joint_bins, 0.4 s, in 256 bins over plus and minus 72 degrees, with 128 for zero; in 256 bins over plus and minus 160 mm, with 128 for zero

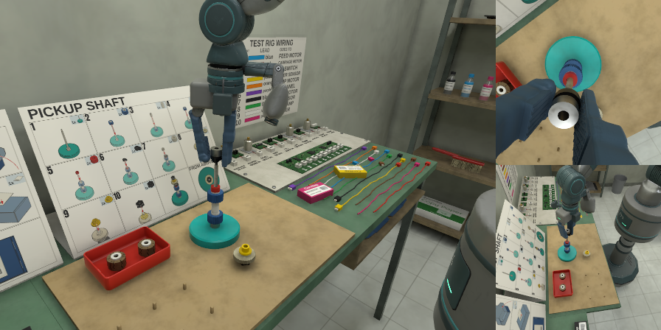R joints -13 37 93 0 50 -105, 610 131 990, 1 0 -100, -89 -47 -1, 23. Torso joints 221. Base. Camera 283 630 1248, 43 -80 -41, -87 -50 6

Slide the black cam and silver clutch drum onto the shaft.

128 130 129 128 126 128 50 128 128 128 128
